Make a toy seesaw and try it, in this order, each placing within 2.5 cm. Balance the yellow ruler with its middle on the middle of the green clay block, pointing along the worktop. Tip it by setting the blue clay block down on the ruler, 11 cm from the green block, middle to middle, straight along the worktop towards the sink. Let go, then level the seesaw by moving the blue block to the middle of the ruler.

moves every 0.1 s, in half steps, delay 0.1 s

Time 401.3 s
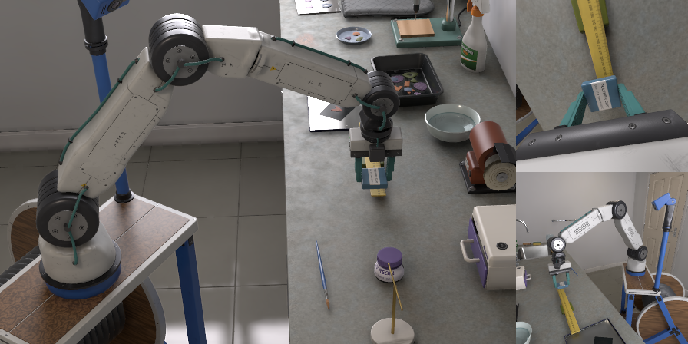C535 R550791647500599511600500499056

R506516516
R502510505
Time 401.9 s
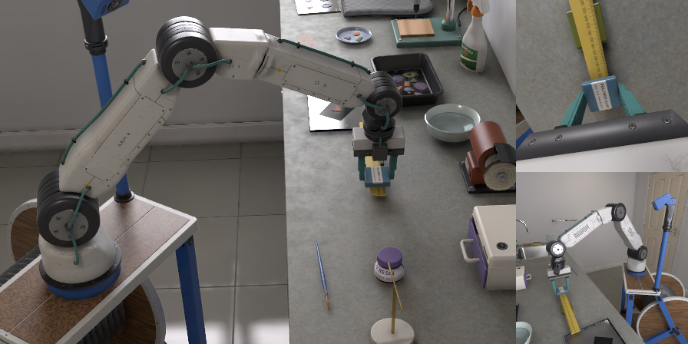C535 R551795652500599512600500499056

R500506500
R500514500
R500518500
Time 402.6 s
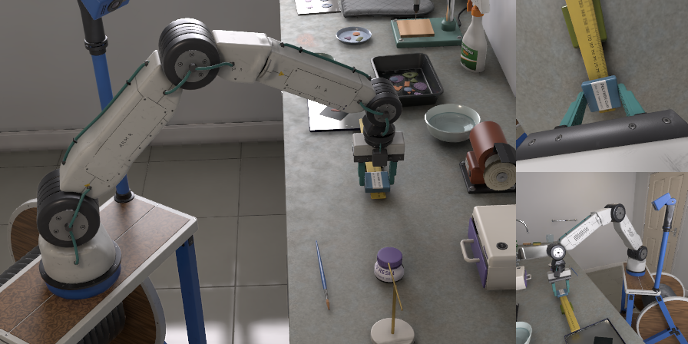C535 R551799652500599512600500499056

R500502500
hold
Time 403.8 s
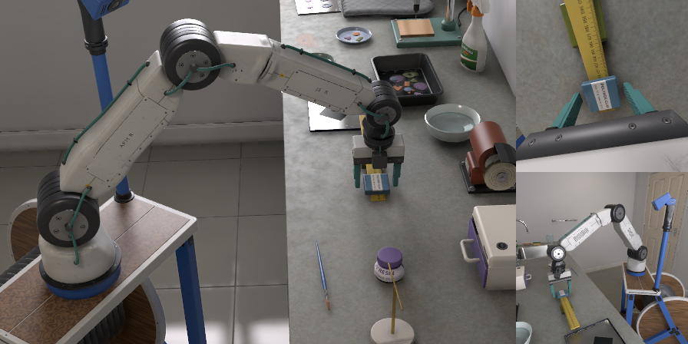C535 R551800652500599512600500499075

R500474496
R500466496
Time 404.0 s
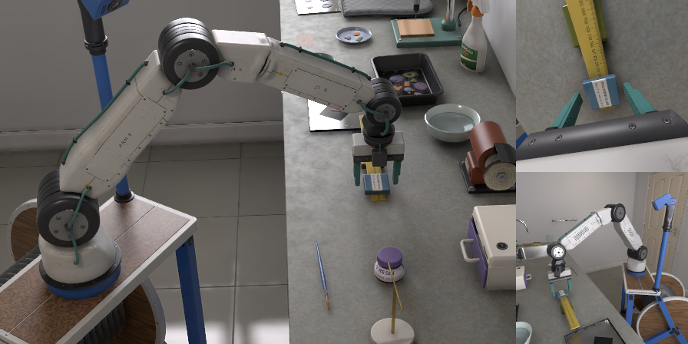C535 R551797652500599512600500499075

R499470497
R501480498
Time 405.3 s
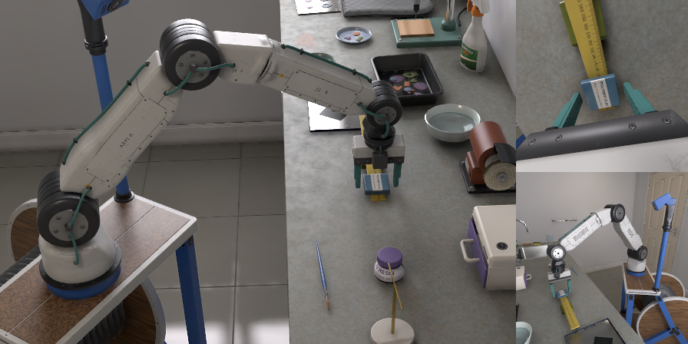C535 R551800652500599512600500499075

hold
R500500500500500500477
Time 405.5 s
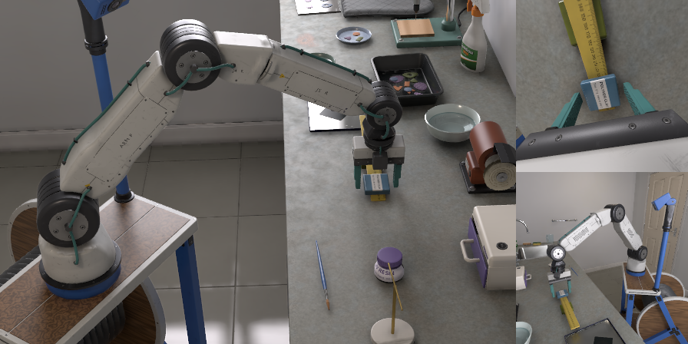C535 R551800652500599512600500499075

hold
hold
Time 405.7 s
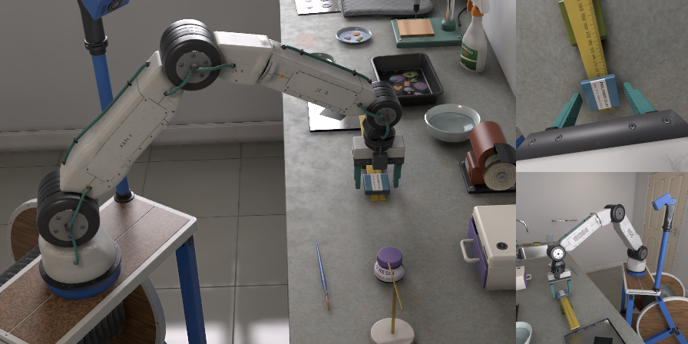C535 R552800652500599512600500499075

hold
hold
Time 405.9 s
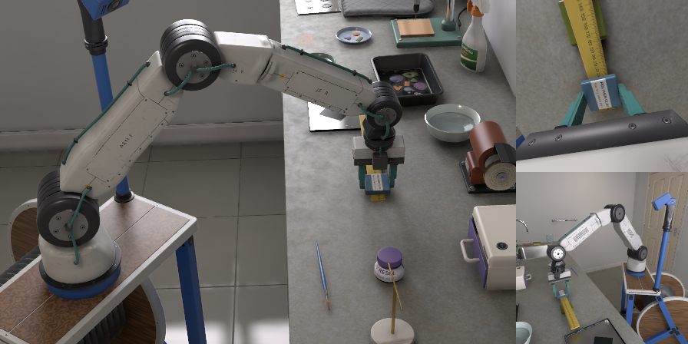C535 R552800652500599512600500499056

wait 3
R500492500
R500484500
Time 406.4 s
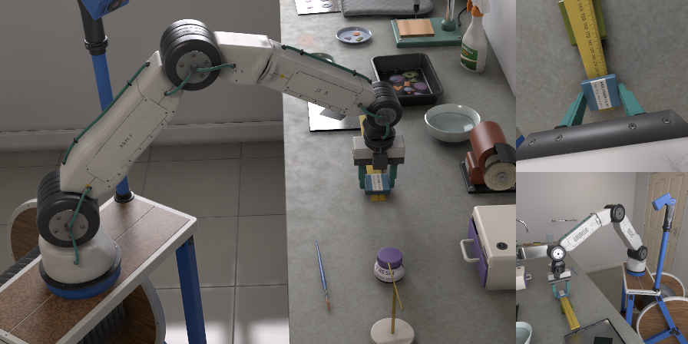C535 R552800652500599512600500499056

R497476501
R498472504
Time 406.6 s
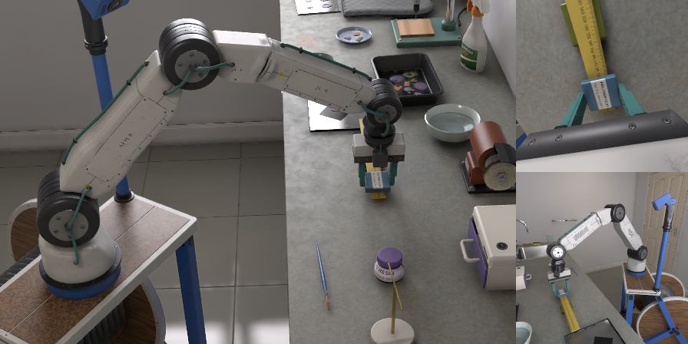C535 R551798652500599512600500499056

R499468520497500501500
R500468540494500499500
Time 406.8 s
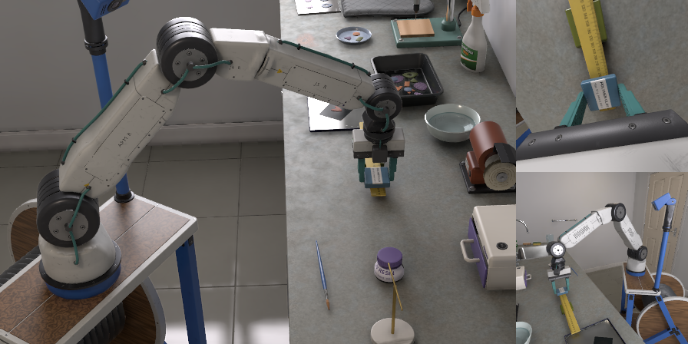C535 R551794653500599511600500499056

R500480564489500499500
R500494578487500500500
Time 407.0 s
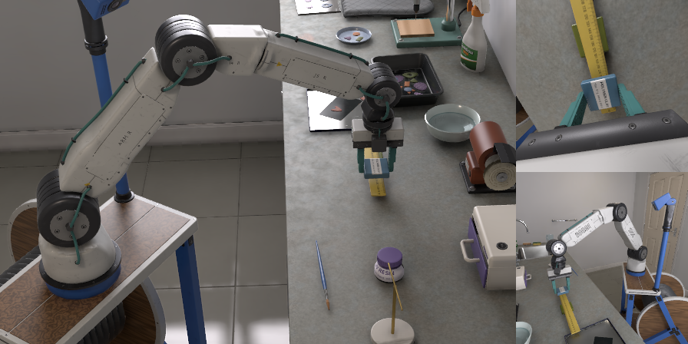C535 R551791660500600507600500498056

R499502584488500501500
R499502580492500498500
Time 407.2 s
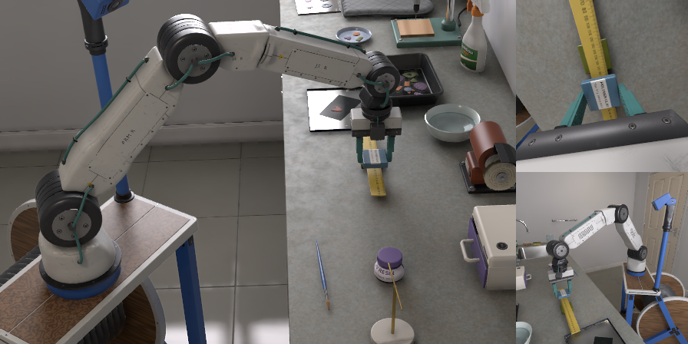C535 R552792669500600502600500498056

R501508563
R499514544
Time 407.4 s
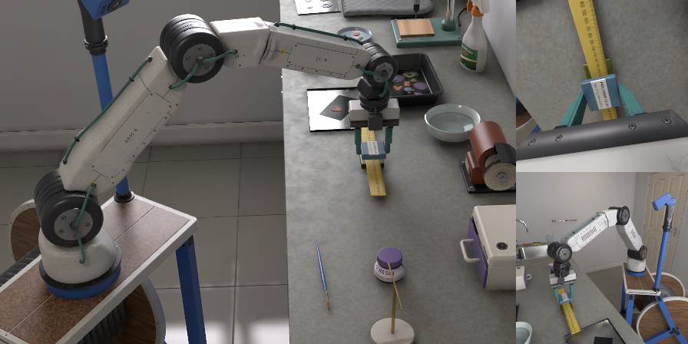C535 R552793677501600500600499499056

R500514522
R501510507
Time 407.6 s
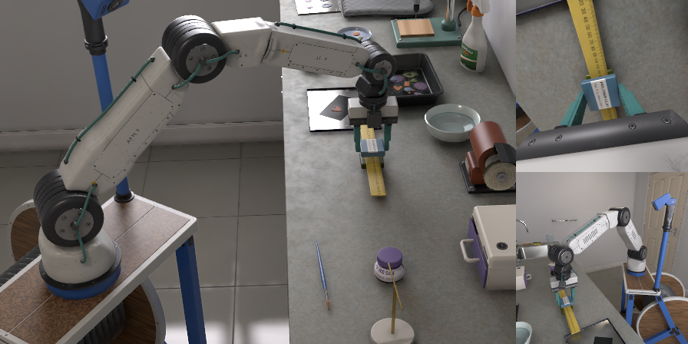C535 R552794679501600500600499499056

R500504500
hold
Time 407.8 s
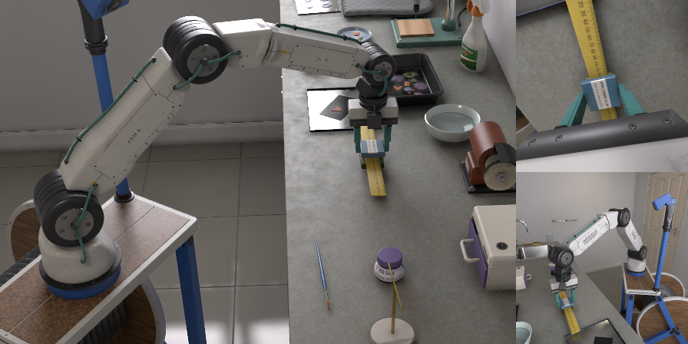C535 R552795680501600500600500499056

R500498500499500502500
hold
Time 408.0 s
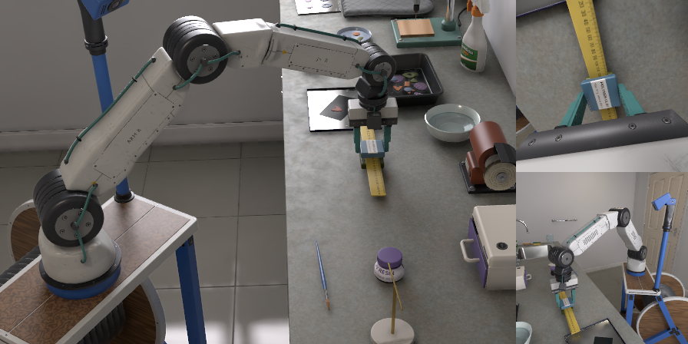C535 R552795680500600500600500499056

hold
R498506499
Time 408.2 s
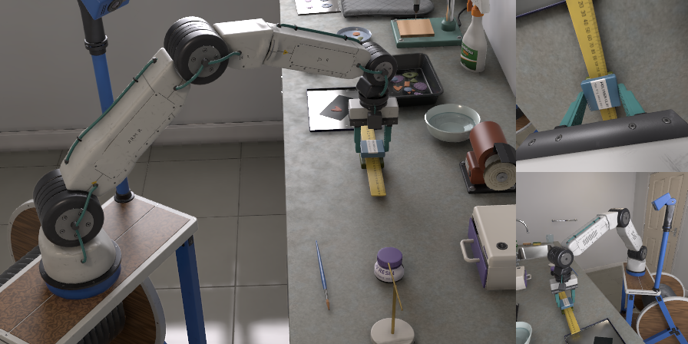C535 R552795680500600500600500499056

R498514499
R500516500
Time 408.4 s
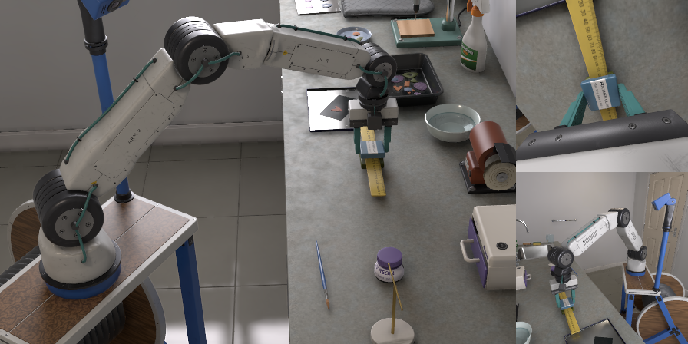C535 R552796680500600500600500499056

R500512500
hold
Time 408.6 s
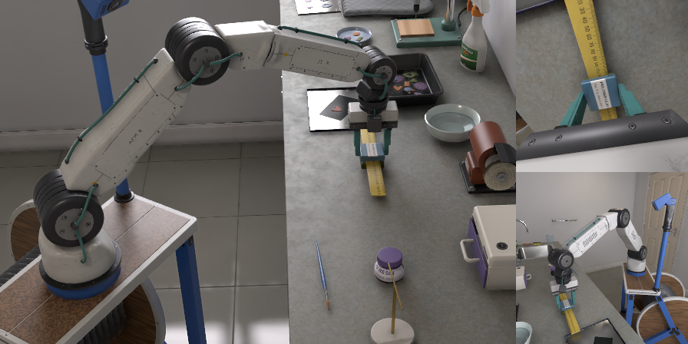C535 R552798680500600500600500499056

hold
hold
R500500500500500500521
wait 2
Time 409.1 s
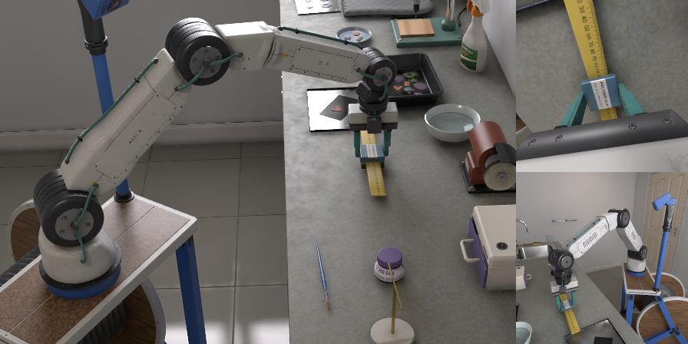C535 R552798680500600500600500499056

hold
hold
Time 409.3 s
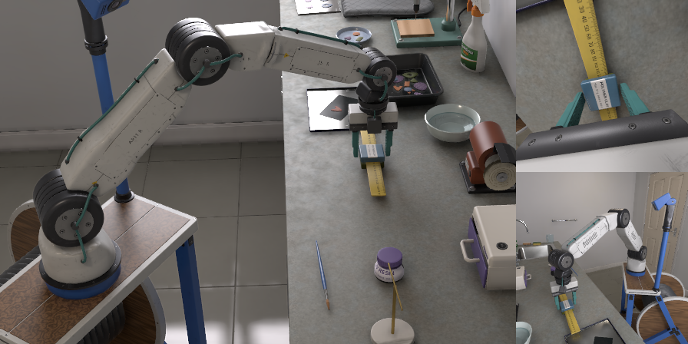C535 R552798680500600500600500499077

hold
R500494500
R500482500
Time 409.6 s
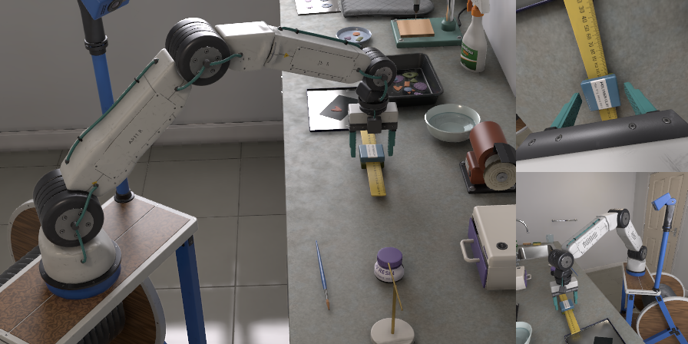C535 R552798680500600500600500499077

R498462499
R498438499
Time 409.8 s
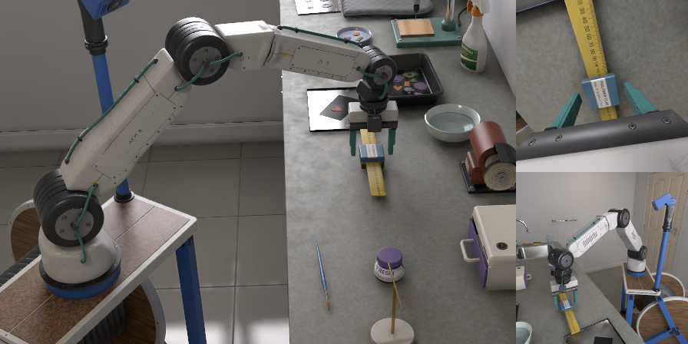C535 R552796680500600500600500499077

R500422500
R500418500
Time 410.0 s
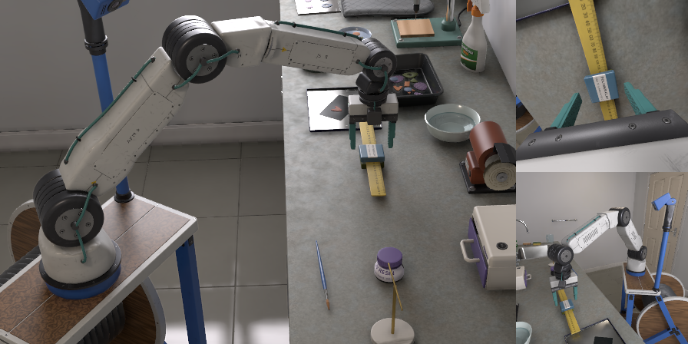C535 R552787680500600500600500499077

R500432500
R500454500
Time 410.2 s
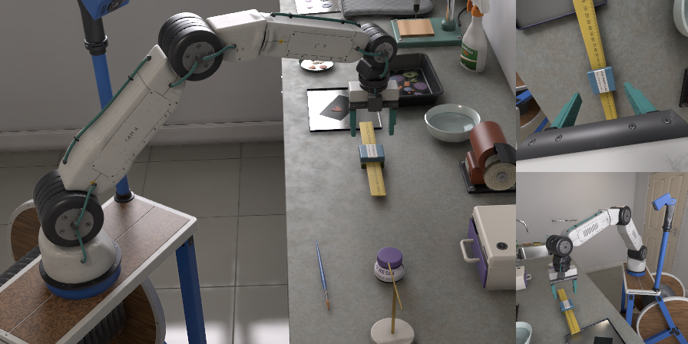C535 R552779680500600500600500499077

R500478500
hold
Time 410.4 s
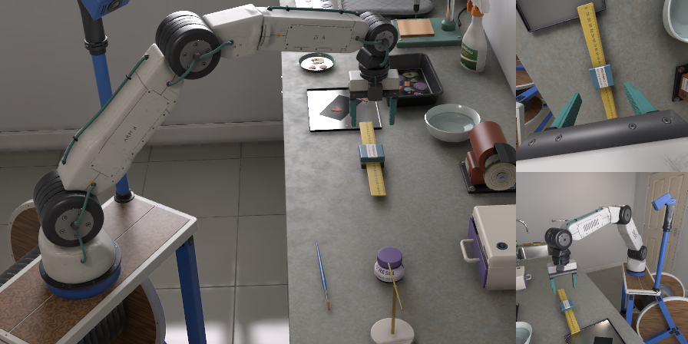C535 R552775680500600500600500499077

R500498500
hold
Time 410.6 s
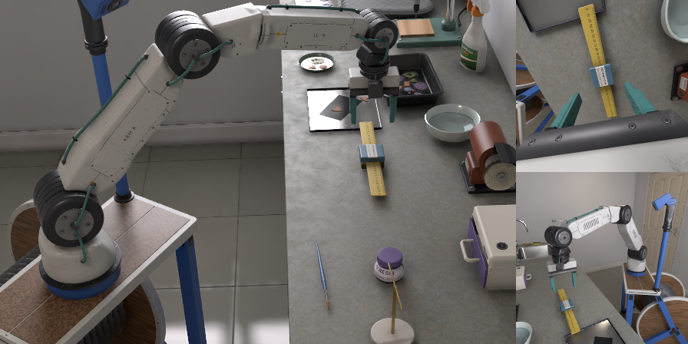C535 R552774680500600500600500499077

hold
hold
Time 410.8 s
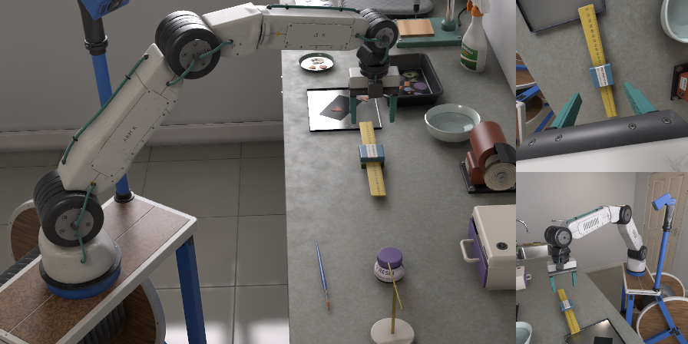C535 R552774680500600500600500499077

hold
hold
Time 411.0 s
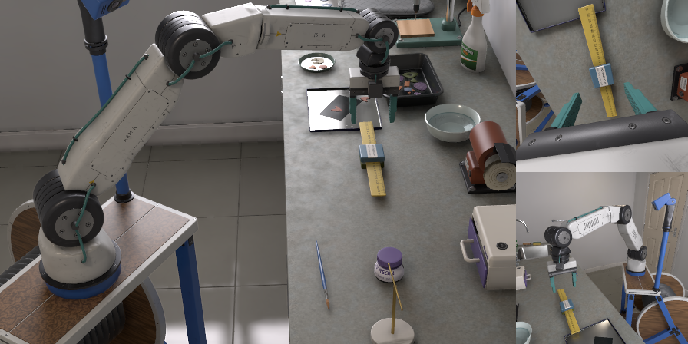C535 R552774680500600500600500499077

hold
hold
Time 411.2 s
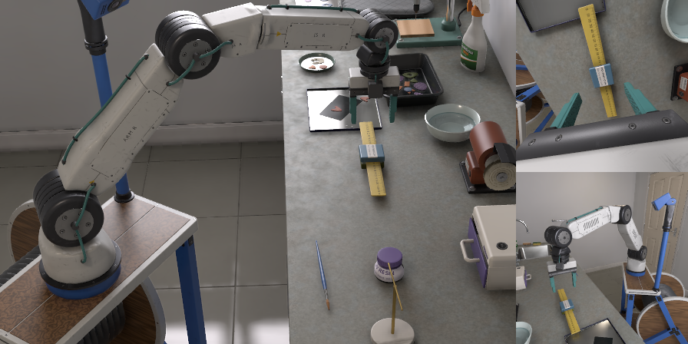C535 R552774680500600500600500499077

hold
hold
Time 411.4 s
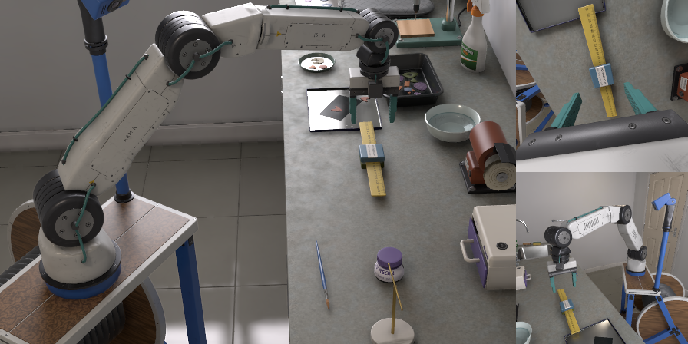C535 R552774680500600500600500499077

done
